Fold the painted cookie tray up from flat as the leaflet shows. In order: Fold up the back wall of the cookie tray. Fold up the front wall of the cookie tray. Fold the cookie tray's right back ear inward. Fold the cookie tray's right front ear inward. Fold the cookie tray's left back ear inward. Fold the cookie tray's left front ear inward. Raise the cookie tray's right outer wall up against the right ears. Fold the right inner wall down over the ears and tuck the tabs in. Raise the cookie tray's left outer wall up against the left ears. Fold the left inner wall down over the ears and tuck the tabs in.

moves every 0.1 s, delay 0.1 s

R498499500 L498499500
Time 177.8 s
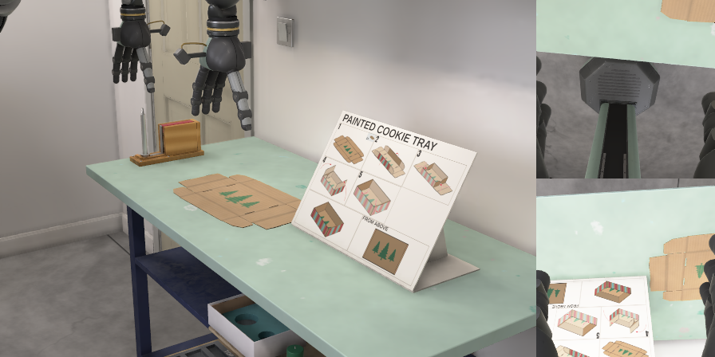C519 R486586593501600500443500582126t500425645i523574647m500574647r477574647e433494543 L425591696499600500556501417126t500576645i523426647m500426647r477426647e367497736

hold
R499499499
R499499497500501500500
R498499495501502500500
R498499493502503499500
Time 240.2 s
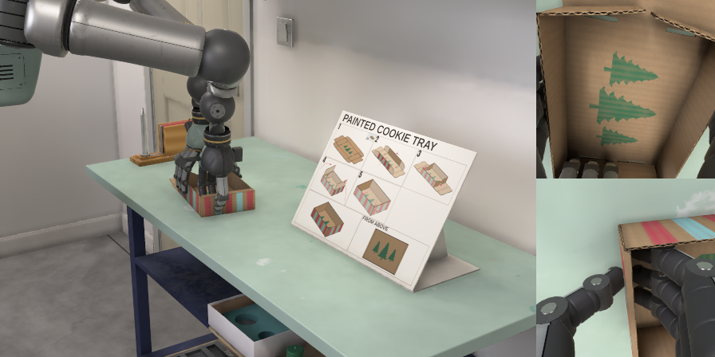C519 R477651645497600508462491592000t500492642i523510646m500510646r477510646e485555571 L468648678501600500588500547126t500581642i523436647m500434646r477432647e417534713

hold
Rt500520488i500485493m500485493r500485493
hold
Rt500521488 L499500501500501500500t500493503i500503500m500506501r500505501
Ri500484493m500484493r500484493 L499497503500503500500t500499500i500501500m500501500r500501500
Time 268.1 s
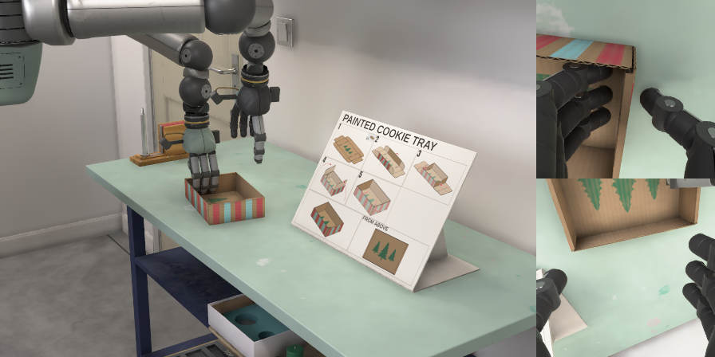C519 R497617653493597522469477592101t500440645i523558646m500558647r477558647e488533567 L464651677502600495460505592022t500521644i523481646m500481646r477480646e408553721

hold
hold
L498498500
hold
L498499500
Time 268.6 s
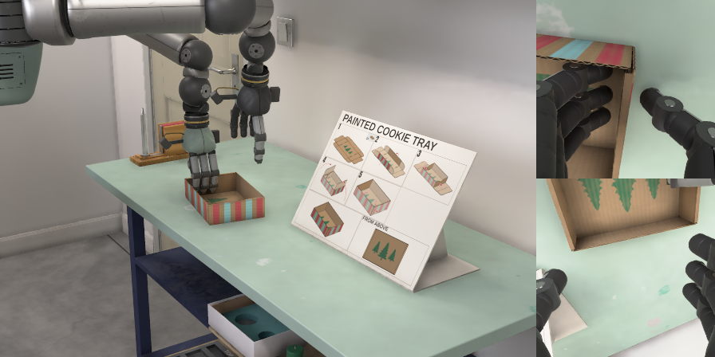C519 R497617653494597522469477592101t500440645i523558646m500558647r477558647e488533567 L464651677502600495460505592022t500521644i523481646m500481646r477480646e408552722

hold
hold
R497493480 L499479500
R494486460e500490461 L499458500t500502500i500497500m500496500r500497500e502468505
R493483450e497486452 L497449499e502456505
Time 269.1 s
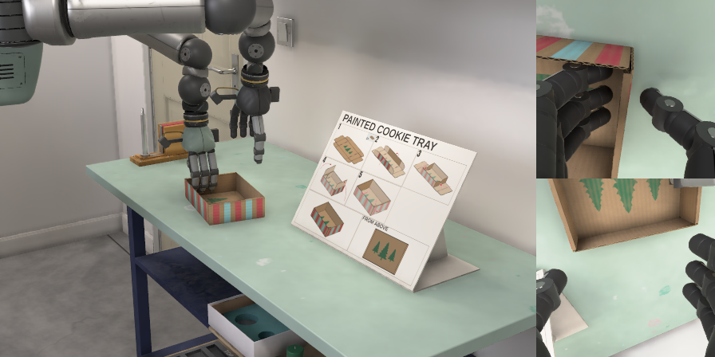C519 R496616648494597521469478593101t500440645i523558646m500558647r477558647e488531558 L464645678502600495460506592022t500521644i523481646m500481646r477480646e408546723

R493484450e494486455 L494453498e502452503
R494484452e492490455 L492461501t500505500i500495500m500495500r500495500e499454501
R494485457e490489460 L491468503t500503500i500498500m500498500r500498500e496465502
R496491474e493492477 L490474502t500506500i500495500m500495500r500495500e494478504
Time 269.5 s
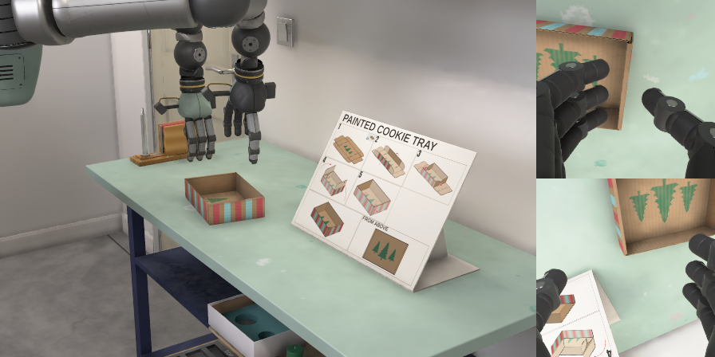C519 R494609626494597522469477592101t500440645i523558646m500558647r477558647e485526537 L461627678502600496460505592030t500525644i523476646m500476646r477476646e407527725

R498496492 L490475502t500503500i500498500m500498500r500498500e493481504
L490475502t500505500i500495500m500495500r500495500e493480503
L491477502t500507500i500493500m500493500r500493500e493479502
R498500500 L494485501t500508500i500492500m500492500r500492500e496486500
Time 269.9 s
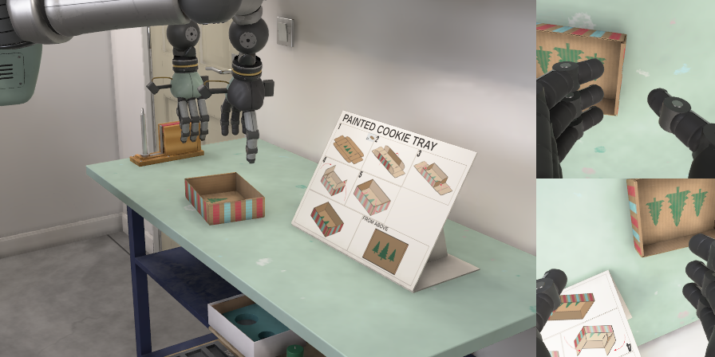C519 R493607622494597522469477592101t500440645i523558646m500558647r477558647e484525536 L457616678502600495460505592039t500529644i523472646m500472647r477472646e403518727

hold
Lm500497500r500497500
L499500500
hold
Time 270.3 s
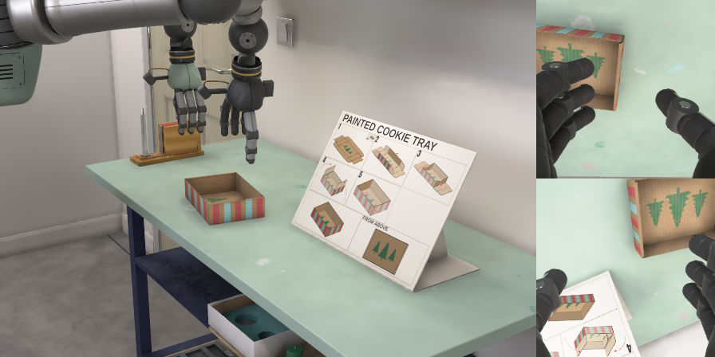C519 R493607622494597522469477592101t500440645i523558646m500558647r477558647e484525535 L456613678502600495460505591052t500535644i523466646m500466646r477466646e403517727

hold
R498499501
hold
hold
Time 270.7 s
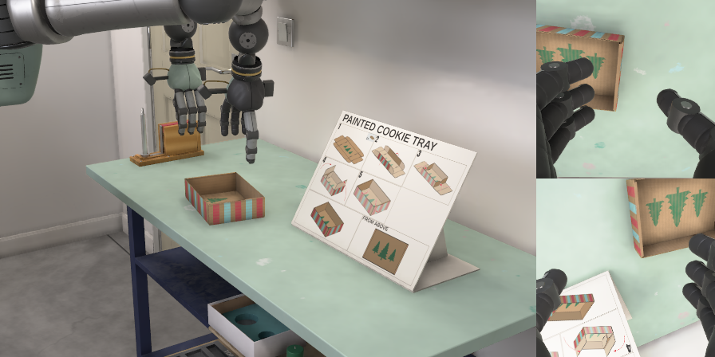C519 R493607622494597522469477592101t500440645i523558646m500558647r477558647e484525536 L456613678502600495460505592052t500536644i523466646m500466646r477466646e403517727

hold
hold
hold
hold
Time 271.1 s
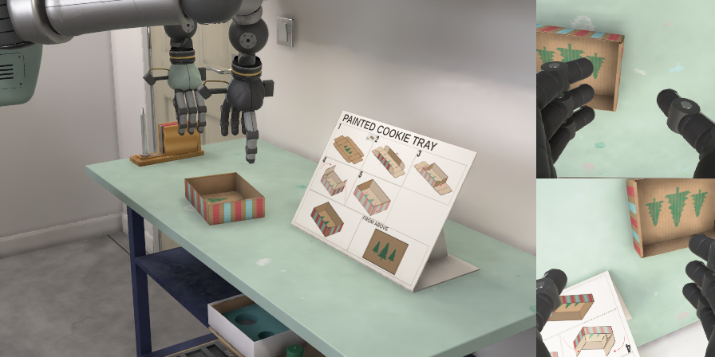C519 R493607622494597522469477592101t500440645i523558646m500558647r477558647e484525536 L456613678502600495460505592052t500536644i523466646m500466646r477466646e403517727

hold
hold
hold
